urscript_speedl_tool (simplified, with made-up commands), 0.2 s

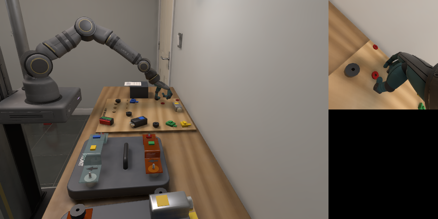R 14 387 1018, 0 100 0, 100 0 3, 19, tips 13 17 90, 14 62 92, 5 36 62. Base. Camera 424, 2 40 92, 100 -5 0

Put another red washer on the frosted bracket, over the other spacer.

speedl(in_tool([0.001, -0.004, 0.082, -0.04, 0.02, 0.00]), a=5)
rq_move(194)
set_thumb([0.000, 0.000, 0.000])
set_index([0.000, 0.000, 0.000])
set_middle([0.000, 0.000, 0.000])
set_base([0.000, 0.000, 0.00])
